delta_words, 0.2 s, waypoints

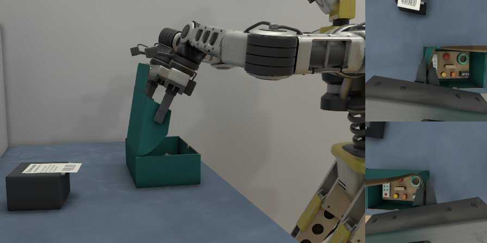R -115 155 1270, -40 90 -17, -46 -4 89, 3. L -55 156 1041, -42 91 -4, -3 3 100, 3. Base. Camera 329, 0 16 99, 100 0 0

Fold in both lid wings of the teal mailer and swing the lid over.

R right 12 down 9 near 3 tipnear 2 cw 9 tipleft 1 open 3 L right 8 down 8 away 8 tipaway 1 ccw 9 tipleft 2 open 2 B500500500
